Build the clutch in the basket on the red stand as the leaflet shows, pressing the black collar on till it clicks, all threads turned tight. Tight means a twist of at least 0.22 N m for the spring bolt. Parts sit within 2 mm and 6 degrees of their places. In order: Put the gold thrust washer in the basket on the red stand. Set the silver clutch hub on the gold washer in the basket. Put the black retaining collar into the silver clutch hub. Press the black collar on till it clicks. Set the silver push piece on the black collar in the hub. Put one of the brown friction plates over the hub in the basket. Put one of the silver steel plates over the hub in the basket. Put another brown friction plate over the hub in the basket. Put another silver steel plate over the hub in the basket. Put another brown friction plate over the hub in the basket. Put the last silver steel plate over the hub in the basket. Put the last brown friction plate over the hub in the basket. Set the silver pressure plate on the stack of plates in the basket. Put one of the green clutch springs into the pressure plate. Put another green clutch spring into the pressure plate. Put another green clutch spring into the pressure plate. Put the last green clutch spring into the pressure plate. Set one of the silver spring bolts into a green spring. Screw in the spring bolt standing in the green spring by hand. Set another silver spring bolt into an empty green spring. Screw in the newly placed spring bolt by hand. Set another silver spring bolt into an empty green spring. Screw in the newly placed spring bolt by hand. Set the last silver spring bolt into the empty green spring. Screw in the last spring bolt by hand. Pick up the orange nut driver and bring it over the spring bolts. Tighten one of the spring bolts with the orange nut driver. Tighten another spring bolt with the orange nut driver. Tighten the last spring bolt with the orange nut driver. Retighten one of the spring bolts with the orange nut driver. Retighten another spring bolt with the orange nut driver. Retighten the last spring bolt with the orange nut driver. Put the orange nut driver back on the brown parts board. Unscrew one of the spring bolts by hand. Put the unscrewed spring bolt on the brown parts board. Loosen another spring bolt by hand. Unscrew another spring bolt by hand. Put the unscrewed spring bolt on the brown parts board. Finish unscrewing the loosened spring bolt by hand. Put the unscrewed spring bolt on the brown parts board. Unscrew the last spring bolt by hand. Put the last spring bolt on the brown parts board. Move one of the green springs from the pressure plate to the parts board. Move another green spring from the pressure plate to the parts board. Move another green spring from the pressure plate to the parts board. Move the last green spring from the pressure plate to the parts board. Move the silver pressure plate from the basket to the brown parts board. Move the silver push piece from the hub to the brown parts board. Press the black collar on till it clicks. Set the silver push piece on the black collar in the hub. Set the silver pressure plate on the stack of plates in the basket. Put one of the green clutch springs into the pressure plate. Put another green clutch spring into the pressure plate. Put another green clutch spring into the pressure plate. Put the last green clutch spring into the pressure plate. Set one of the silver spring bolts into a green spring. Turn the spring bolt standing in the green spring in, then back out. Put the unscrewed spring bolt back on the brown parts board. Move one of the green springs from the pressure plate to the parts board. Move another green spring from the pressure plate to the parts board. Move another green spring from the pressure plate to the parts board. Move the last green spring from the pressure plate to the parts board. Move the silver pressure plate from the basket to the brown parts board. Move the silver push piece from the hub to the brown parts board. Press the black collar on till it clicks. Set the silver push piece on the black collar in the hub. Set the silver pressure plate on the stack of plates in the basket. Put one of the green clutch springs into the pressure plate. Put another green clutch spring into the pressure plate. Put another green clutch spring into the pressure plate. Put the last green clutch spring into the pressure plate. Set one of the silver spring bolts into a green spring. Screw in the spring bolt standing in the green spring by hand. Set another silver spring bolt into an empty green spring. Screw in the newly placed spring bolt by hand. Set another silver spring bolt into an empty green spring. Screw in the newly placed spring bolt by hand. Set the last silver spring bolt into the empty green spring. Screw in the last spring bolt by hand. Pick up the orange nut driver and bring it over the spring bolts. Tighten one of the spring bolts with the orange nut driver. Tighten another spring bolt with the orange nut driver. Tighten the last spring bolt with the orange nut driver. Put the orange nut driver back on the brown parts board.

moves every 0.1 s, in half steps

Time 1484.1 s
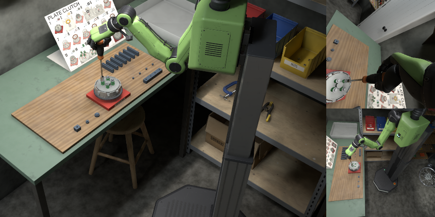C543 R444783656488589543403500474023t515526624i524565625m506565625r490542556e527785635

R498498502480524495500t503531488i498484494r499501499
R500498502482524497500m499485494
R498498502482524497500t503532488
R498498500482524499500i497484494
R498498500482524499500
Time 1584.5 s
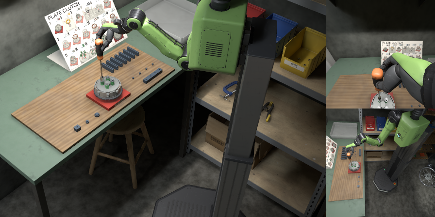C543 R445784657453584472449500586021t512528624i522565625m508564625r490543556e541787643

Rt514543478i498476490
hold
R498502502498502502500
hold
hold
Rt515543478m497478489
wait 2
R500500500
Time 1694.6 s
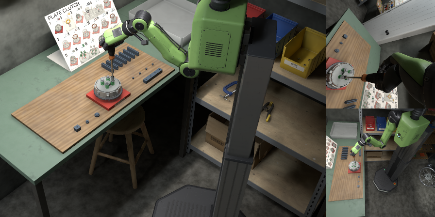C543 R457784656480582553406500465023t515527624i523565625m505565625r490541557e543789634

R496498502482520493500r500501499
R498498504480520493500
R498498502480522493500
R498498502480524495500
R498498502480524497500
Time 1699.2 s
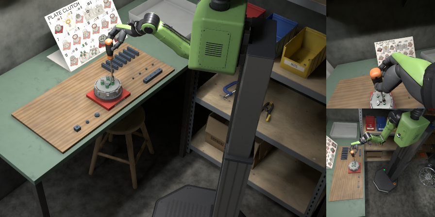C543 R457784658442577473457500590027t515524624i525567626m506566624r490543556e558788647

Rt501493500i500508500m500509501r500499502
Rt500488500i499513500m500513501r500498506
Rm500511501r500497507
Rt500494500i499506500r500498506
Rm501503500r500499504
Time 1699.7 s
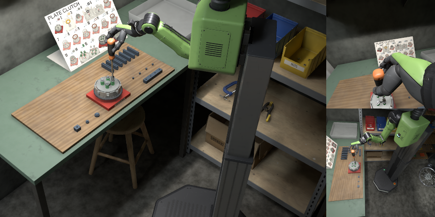C543 R457784658442577473457500590052t515513624i524580626m506580626r490540564e558788647

Rr500500503
Ri499500500
R500500500502500498500t500501500
R498500500504498494500
R496498500507494488500
R494498498511490481500
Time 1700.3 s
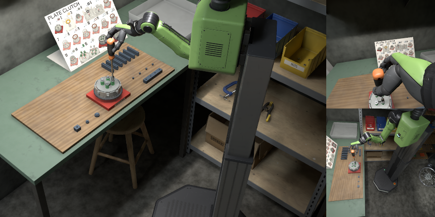C543 R457784658446580474455499589053t515513624i523580626m507581625r490540566e556788647

R494498498513486475500
R496496496515482473500
R496496496517480473500
R496496498517476475500
R496496498517474477500
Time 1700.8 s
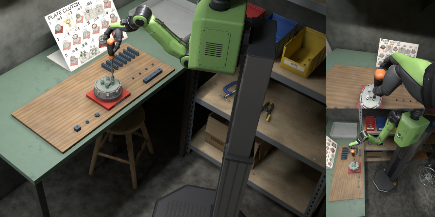C543 R457783657469593478441499581052t515513624i523580626m507581625r490540566e543787646

R496498496517474479500
R496498496517472481500
R496498496517472483500
R496498496517470485500
R496498496517470487500
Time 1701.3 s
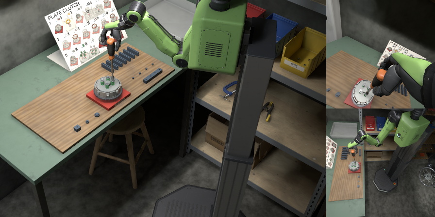C543 R456783657490599488423499563052t515513624i523580626m507581625r490540566e535785645

R498500496517470487500
R498500496517470487500
R498500496517468489500
R498500496518468491500
R500500496520468493500
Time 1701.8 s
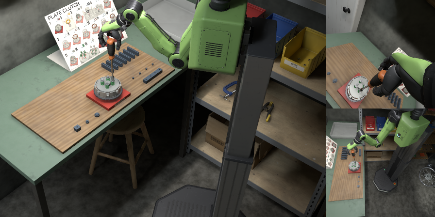C543 R456783657501600503408500540052t515513624i523580626m507581625r490540566e532785643

R500500496520468495500
R500500496520468495500
R500500496520468495500
R500500494520468497500
R500500494520470497500
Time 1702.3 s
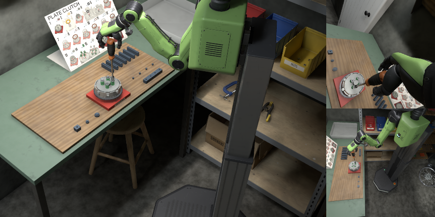C543 R456783657502598521401500512052t515513624i523580626m507581625r490540566e532785640

R502500496520470499500
R502502496522470501500
R502502496522470501500
R504502496522470503500
R504502496524470505500
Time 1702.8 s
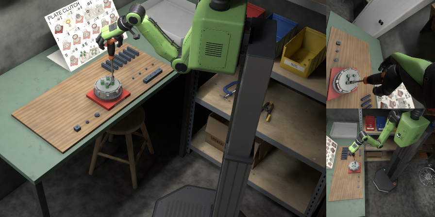C543 R456783657494592540401500485052t515513624i523580626m507581625r490540566e535787637

R504502496524472505500
R504502496524474507500
R504502496522476507500
R502502496518482507500
R502502498514488505500
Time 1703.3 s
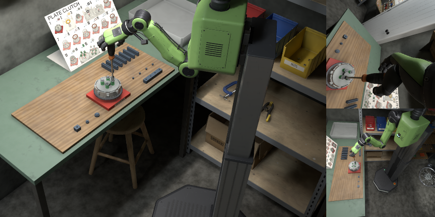C543 R457783656479581554407500463052t515513624i523580626m507581625r490540566e542789634

R502502498508492504500
hold
hold
R498500500
hold
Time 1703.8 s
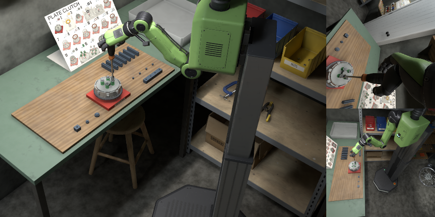C543 R457784656476579556408500460052t515513624i523580626m507581625r490540566e544790633

hold
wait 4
Rt500505500i500495500m500495500
hold
Rt500505500i500495500m500495500
Rt500504500i500494500m500495500
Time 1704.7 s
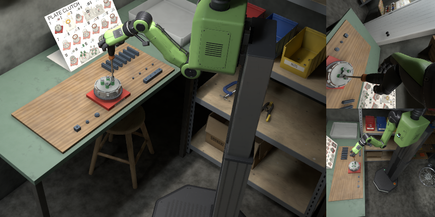C543 R457784656476579556408500460042t515518624i523575626m507575625r490540566e544790633

Rt500504500i500494500m500495500
Rt500504500i500494500m500495500
Rt500504500i500494500m500495500
Rt500504500i500494500m500495500
Rt500499500i500498500m500494500
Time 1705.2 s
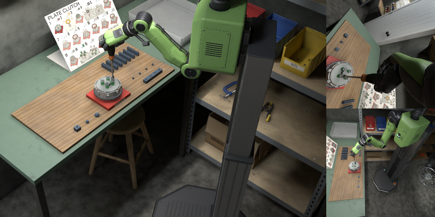C543 R457784656476579556408500460030t515522625i524567626m507567626r490540566e544790633

Rm500494500
Rt500503499i500497499m500499499
Rt501517497i499491498m499496498r500500499
Rt502529492i498486496m499491495r500500497
Rt503536487i498482493m499485493
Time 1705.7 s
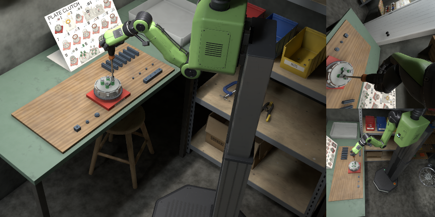C543 R457784656476579556408500460027t515524624i524566626m506565625r490540564e544790633

Rt503534488i498481493r500500497
Ri497480493m500484493r500500497
hold
Rr500500497
hold
R500500502498502498500t504534487i497481494m499485494r500501497
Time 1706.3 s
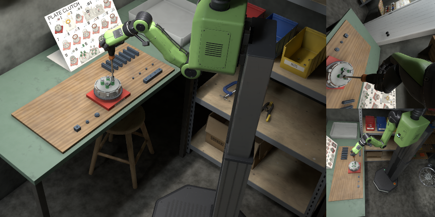C543 R457784656476579556408500460026t515524624i524565625m507565625r490540559e544790633

R500500502496504498500
R498498502490510497500
R498498504486514495500r500501499
R496498506482520493500
R496498506480522493500
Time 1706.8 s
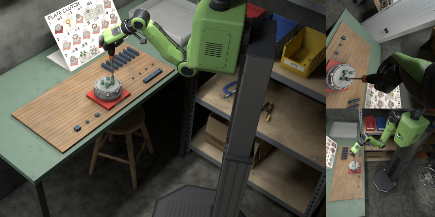C543 R456783656484585550405500470026t515524624i524566626m506565625r490542557e540789635

R498498504480522493500i497480493r500501499
R498498504480522495500
R498498504480524497500
R498498504480524497500
R498498502482524497500
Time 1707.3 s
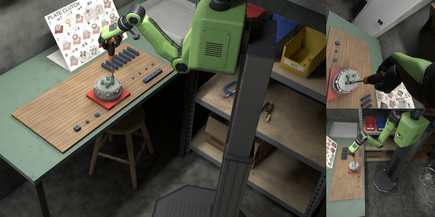C543 R456784657496593536400500490025t514525624i525565626m506564625r490543556e534787638

R498498502482524499500t506533488i496480492m499486494
R498498502482526499500
R500498502482526501500
R498498502482526501500
R500498502484526503500
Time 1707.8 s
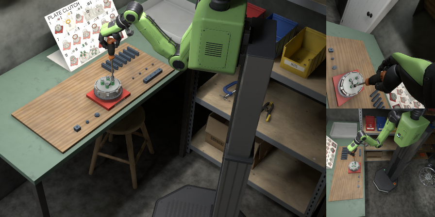C543 R456783657503598521401500513024t513525624i525565626m505563624r490543556e532785641

R498498502484526503500t508533488m500488495
R500498500484526505500
R500500500484526505500
R500500500484526505500
R500500500484526507500i495479492
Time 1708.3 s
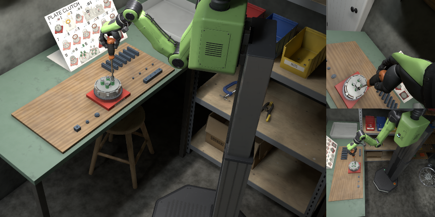C543 R456783658503600506406500535024t515525624i525565626m505563624r490543556e531784643

R500500500484526507500
R500500500484526509500
R500500500484526509500
R500500500485526511500m501490497
R500500500485526511500
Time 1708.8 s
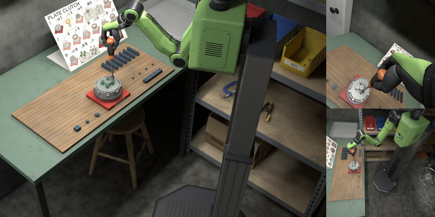C543 R456783658495600493417500556024t518525624i523566626m505562623r490543556e533785645

R502500498485524513500t502533487
R502500498485524513500
R502500498485524513500
R502500498485524515500
R502502496485522517500t501533487
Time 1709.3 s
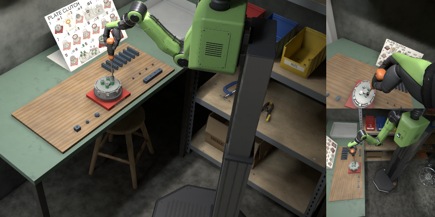C543 R457783658482597484431500573024t518525624i523566626m505562623r490543556e538786646

R502502496485522517500
R502502496485522519500
R502502496485520521500
R502504496485520521500
R502504498485518523500t505529490i498479492m500490497
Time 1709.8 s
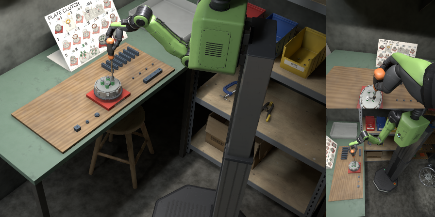C543 R457783658463590477446499584024t513525624i523566626m506564624r490543556e546787647

R502506498485516523500t506532488i498477491m500489496
R502506498487514525500t507532488
R502504500489510523500m500488496
R502502500491508517500t506529490i497478492m500490497
R500500500495504510500t505526491i497480492m500492497
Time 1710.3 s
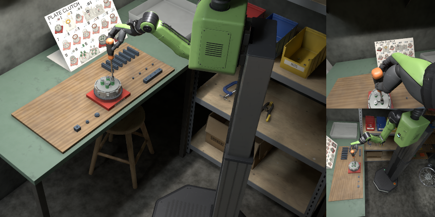C543 R457784658445579473456500590024t514525624i524566626m506564625r490543556e556788647

Rt505524493i497481493
R500500498m501492498
hold
Rm500493498
Rt502513497i498490497m500497499
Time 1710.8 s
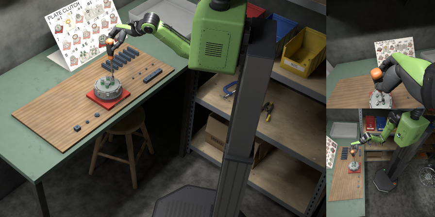C543 R457784658443578473457500590024t514525624i524566626m506563625r490543556e558788647

R498500500t500500499i500501500m499500500
Rt500498500i500502500m500502500
Rt500497500i500503500m500503500
Rt500497500i500503500m500505500
Rt501493500i500508499m500508500r500499502
